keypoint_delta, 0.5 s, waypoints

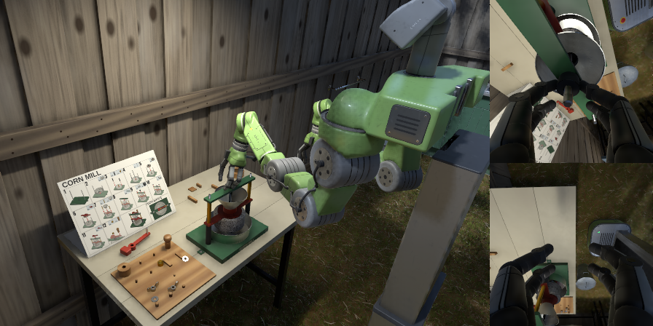R 341 681 1345, -9 99 -11, 76 0 -65, 53, tips 18 -35 146, 18 35 146, -18 35 146, -18 -35 146. L -18 680 1137, -24 97 -9, 33 -1 -94, 26, tips 19 16 146, 18 -26 148, -18 -33 147, -18 33 146. Base. Camera 932, 3 46 89, 100 -7 0

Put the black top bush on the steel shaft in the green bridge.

R499500500498500504504500498t500499500i500501500m500500500r500500500 L501503498507500478490499528t500518500i500492500m500500500r500500500 B500500500
